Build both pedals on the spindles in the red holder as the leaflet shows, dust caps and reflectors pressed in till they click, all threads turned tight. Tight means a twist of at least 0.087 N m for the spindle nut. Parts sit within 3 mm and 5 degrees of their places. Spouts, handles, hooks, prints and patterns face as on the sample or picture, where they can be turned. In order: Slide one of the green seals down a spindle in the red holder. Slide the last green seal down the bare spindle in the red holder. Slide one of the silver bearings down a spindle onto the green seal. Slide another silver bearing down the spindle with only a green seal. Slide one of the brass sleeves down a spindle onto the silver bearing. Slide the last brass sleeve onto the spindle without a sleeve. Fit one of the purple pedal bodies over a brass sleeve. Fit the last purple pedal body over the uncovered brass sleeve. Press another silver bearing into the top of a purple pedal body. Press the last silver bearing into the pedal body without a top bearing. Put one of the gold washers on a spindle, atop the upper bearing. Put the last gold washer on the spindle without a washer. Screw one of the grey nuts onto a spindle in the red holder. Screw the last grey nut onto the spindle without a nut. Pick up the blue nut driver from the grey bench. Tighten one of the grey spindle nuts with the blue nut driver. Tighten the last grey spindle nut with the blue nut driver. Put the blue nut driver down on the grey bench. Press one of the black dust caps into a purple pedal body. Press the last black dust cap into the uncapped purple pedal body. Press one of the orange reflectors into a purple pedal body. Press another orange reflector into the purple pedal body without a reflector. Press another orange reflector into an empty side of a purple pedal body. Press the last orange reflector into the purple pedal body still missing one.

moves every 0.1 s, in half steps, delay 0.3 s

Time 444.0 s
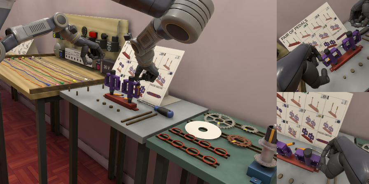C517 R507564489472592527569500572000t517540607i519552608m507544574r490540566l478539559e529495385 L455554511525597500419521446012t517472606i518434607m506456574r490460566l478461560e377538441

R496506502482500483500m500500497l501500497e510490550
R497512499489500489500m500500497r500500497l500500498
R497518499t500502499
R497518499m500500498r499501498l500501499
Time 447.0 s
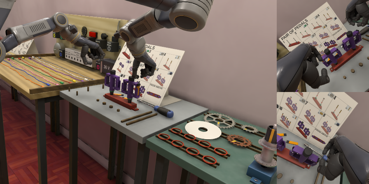C517 R508561489490599510569500572005t517533606i518561608m507543574r490540566l478539560e532490399 L455554511525597500419521446012t517472606i518434607m506456574r490460566l478461560e377538441

R509492459503482507500 L534498521499520507500t498512509i498485513
R506494472502486506500e491494447 L521500515500514506500t499515515i499485515
R500498489e483536459 L506500504t500512513
Re475562469 Li500497504
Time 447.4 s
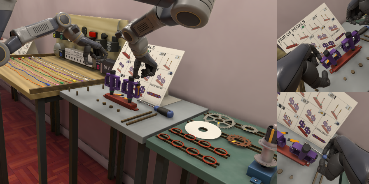C517 R509560484486598510563501577005t517533606i518561608m507543574r490540566l478539560e533485389 L460554514522598497414518453025t516481607i516425608m506456574r490460566l478461560e377543457

Re470568473 Lt500502502
Re467566477
Re462566481
Re459566484
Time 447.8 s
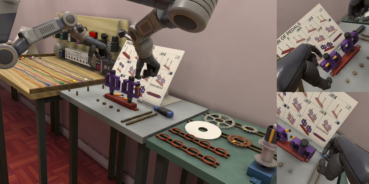C517 R509560481484598510560502580005t517533606i518561608m507543574r490540566l478539560e527496381 L462554515520598496411516457046t515495622i515412623m506456574r490460566l478461560e377543460

R499498492501498502500e461550479 L503500503498504501500t500501501i500498502
R505494465503486507500e478498451 L526500515498516505500t500502502
R513490441505474511500 L549500530497528510500i500499502
R517488430505468513500 L560500536496532512500
